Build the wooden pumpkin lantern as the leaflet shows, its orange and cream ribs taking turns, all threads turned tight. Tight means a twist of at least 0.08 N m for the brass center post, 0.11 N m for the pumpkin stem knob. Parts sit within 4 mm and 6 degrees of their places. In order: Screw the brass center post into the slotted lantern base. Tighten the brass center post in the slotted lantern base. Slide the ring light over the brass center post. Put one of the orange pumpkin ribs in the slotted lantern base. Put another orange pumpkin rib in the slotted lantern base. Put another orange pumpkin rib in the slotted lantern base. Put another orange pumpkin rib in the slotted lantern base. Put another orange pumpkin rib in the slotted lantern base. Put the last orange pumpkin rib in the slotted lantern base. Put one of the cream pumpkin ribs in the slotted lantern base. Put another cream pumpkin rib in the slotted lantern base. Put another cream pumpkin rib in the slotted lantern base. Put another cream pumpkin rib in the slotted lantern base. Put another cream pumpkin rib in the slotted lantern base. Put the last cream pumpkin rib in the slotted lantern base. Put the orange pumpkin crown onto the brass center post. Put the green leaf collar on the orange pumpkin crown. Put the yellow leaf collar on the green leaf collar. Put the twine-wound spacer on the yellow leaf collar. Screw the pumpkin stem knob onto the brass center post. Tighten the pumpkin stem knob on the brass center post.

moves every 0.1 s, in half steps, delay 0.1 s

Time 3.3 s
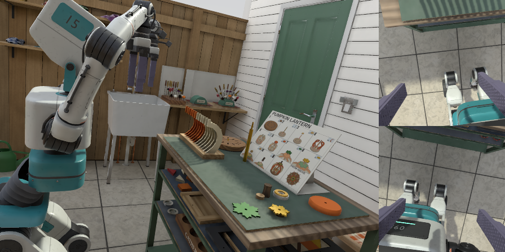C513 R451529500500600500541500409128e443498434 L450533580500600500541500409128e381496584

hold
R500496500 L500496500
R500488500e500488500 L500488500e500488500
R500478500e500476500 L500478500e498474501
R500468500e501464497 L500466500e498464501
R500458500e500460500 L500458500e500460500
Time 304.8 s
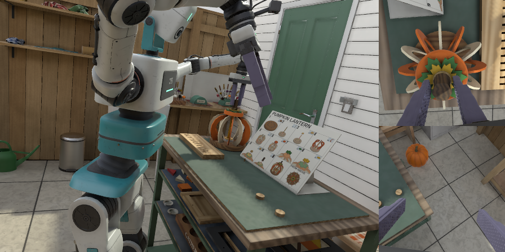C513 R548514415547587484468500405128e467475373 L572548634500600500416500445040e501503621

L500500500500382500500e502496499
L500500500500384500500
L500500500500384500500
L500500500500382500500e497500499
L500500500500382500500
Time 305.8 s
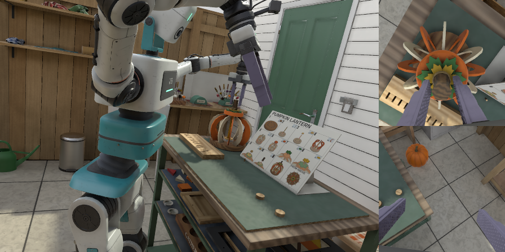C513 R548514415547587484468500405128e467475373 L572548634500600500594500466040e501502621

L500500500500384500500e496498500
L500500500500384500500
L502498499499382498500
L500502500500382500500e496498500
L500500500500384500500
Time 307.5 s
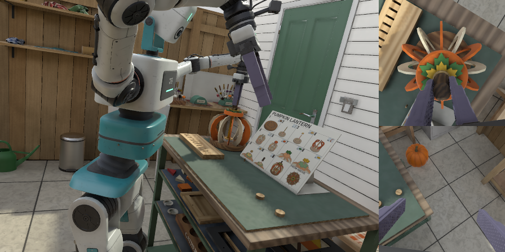C513 R548514415547587484468500405128e467475373 L572548634500600500560500580026e501502621

L500500500500616500500e500498500
L500500500500618500500
L500500500500618500500
L500500500500616500500e500500500
L500500500500616500500
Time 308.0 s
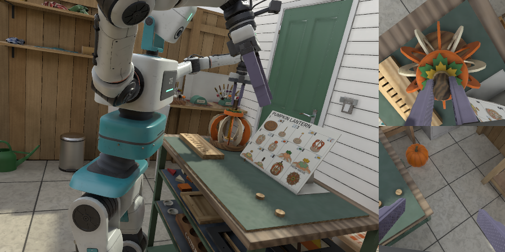C513 R548514415547587484468500405128e467475373 L572548634500600500598500482026e501502621

L500500500500618500500
L500500500500618500500e497496499
L500500500500616500500
L500500500500616500500
L500500500500618500500
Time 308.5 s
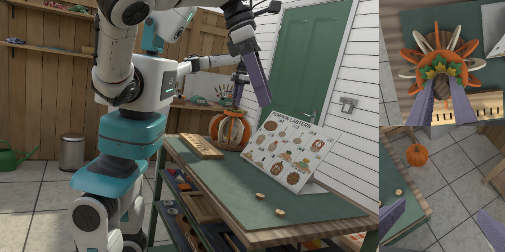C513 R548514415547587484468500405128e467475373 L572548634500600500529500404026e501502621

L500500500500618500500
L500500500500616500500e500500500
L500500500500616500500
L500500500500618500500
L500500500500618500500e500500500
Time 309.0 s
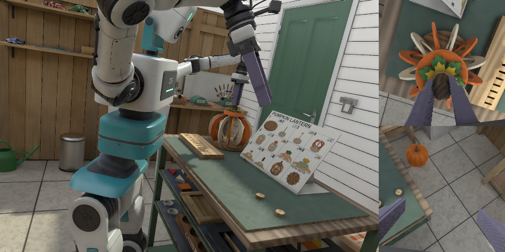C513 R548514415547587484468500405128e467475373 L572548634500600500427500432026e502503621

L500500500500616500500
L500500500500616500500e497494499
L500500500500618500500
L500500500500618500500
L500500500500616500500
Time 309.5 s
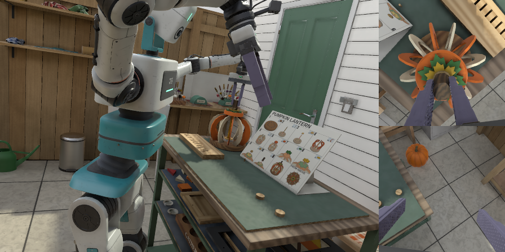C513 R548514415547587484468500405128e467475373 L572548634500600500406500535026e501502621

L500500500500616500500
L500500500500610500514e500500500
L500500500500568500500
L500500500500524500500
hold
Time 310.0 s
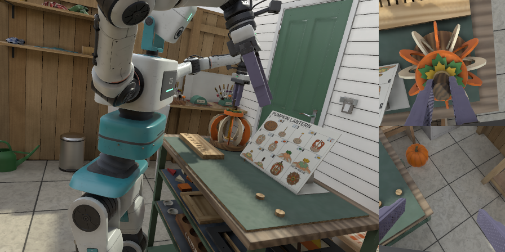C513 R548514415547587484468500405128e467475373 L572548634500600500465500594026e502503621

hold
hold
hold
hold
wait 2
L500500500500454500500
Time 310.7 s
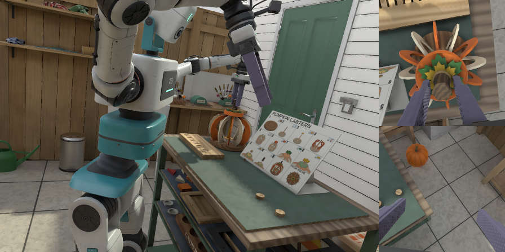C513 R548514415547587484468500405128e467475373 L572548634500600500465500594040e502503621

L500500500500410500500e497494499
L500502500500394500500
L500500500500392500500
L500500500500392500500
L500500500500392500500
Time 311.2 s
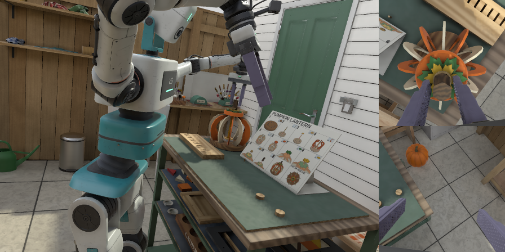C513 R548514415547587484468500405128e467475373 L572548634500600500407500536040e502503621

L500500500500392500500e500498500
L500500500500394500500
L500500500500394500500
L498500501500392500500e496496500
L500500500500392500500
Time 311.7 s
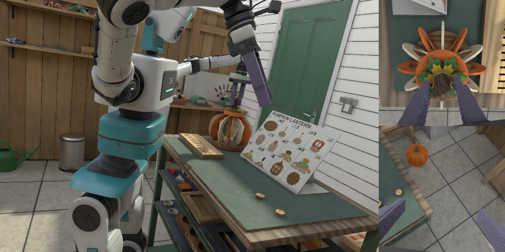C513 R548514415547587484468500405128e467475373 L572548634500600500420500440040e502503621

L500498500500392500500
L500500500500392500500
L500502500500392500500e500498500
L500500500500394500500
L500498500500394500500
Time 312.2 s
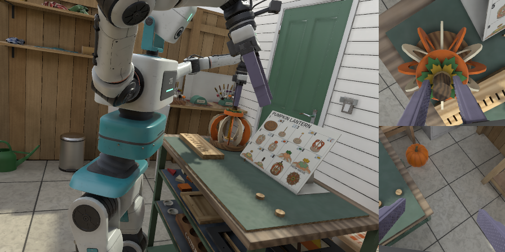C513 R548514415547587484468500405128e467475373 L572548634500600501510501400040e501502621

L500500500500392500500e502498499
L500502500499400498460
L500500500499438498500
L500500500
hold
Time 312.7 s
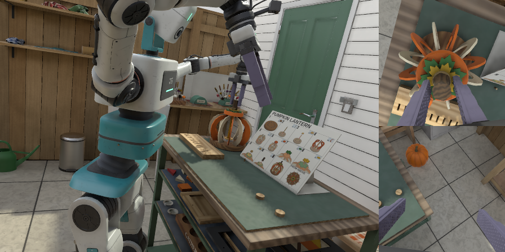C513 R548514415547587484468500405128e467475373 L572548634500600500577500436040e501503621

L500500500500500500500
hold
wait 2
L500500500500544500500
L500500500500590500500e497494499
L500500500500606500500
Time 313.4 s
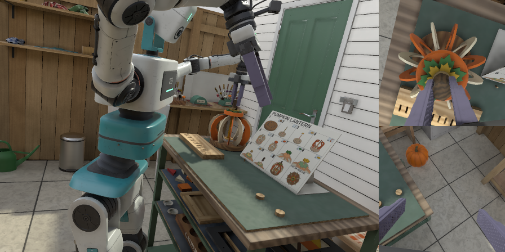C513 R548514415547587484468500405128e467475373 L572548634500600500568500427026e501503621

L500500500500606500500
L500500500500606500500
L500500500500606500500
L500500500500606500500e502496499
L500500500500606500500
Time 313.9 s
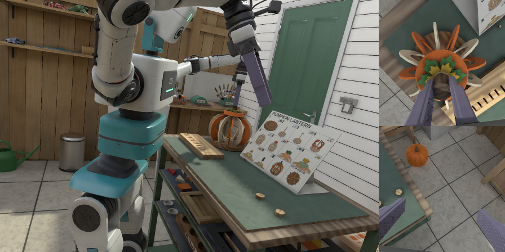C513 R548514415547587484468500405128e467475373 L572548634500600500475500403026e501503621

L500500500502608499500
L500500500502608499500
L500500500500606500500e502498499
L500500500502606499500
L500500500502608499500
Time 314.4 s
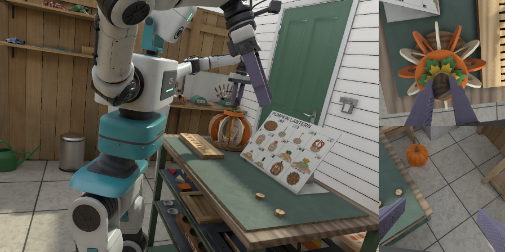C513 R548514415547587484468500405128e467475373 L572548634500600500405500470026e502503621

L501500502500602500500
L500500500500564500500e497496499
L500500500500524500500
hold
hold
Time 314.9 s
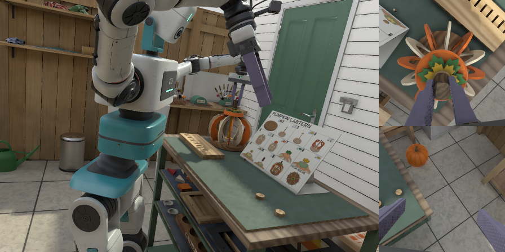C513 R548514415547587484468500405128e467475373 L572548635500600500406500535025e502502621

L499500498500504500523
hold
hold
hold
hold
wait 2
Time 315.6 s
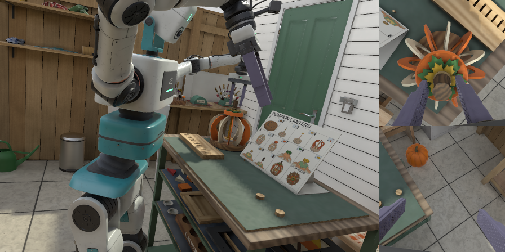C513 R548514415547587484468500405128e467475373 L572548634500600500407500536048e501502621

hold
L500476500
L500452500
L500436500
L500434496502500499500
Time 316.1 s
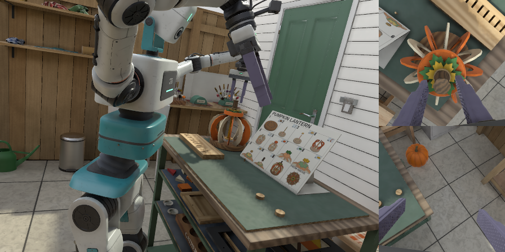C513 R548514415547587484468500405128e467475373 L572541634500600500407500537048e503500620

L502442477507500492500
L503454453512500485500
L503468431516500478500e463508521
L504476415520500474500
L504484411520500474500
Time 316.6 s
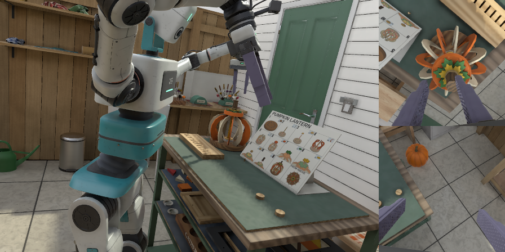C513 R548514415547587484468500405128e467475373 L573528623513599511408508537048e499497621

L506490414519500475500
L504494433514500479500
L502498452511500486500
L503500474
hold
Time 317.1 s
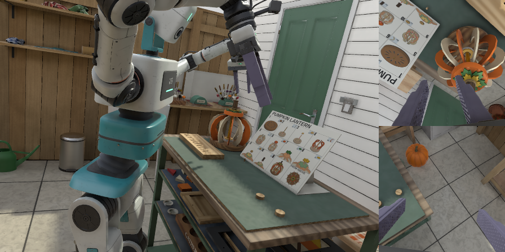C513 R548514415547587484468500405128e467475373 L574526604532591526410520539048e496500623

L500502500
hold
hold
hold
hold
